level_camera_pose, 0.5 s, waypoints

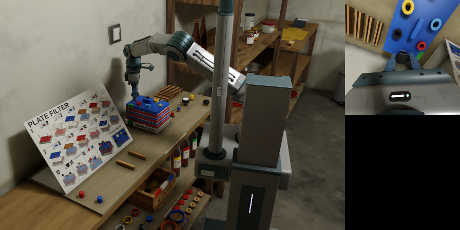R -188 675 1450, 0 100 0, 1 0 -100, 35. Base. Camera 833, 0 48 88, 100 0 0
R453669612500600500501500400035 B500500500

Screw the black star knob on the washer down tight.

R453668612500600500575500433046
